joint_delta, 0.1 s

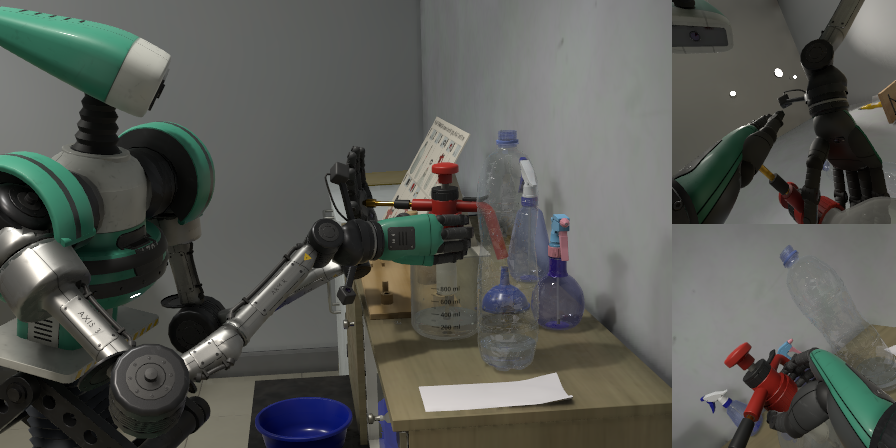R joints 56 16 -53 105 5 -39 121, 578 153 1038, 25 96 -14, 97 -24 8, 50, tips 15 15 124, 21 80 126, 4 79 126, -12 79 122, -27 83 109. L joints 11 4 7 119 129 -48 -150, 516 140 1082, 88 -31 36, 48 56 -68, 30, tips 55 -104 74, 27 -143 97, 4 -153 102, -18 -145 97, -40 -123 85. Torso joints 193. Base. Camera 806 -1167 1331, -29 94 -21, 96 28 -5

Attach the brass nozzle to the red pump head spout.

R496501499508500498501485t500525495i500480497m500487497r500495500l500501500 L508500499491501498499501t500500500i500501500m500500500r500500500l500500500 B500500500
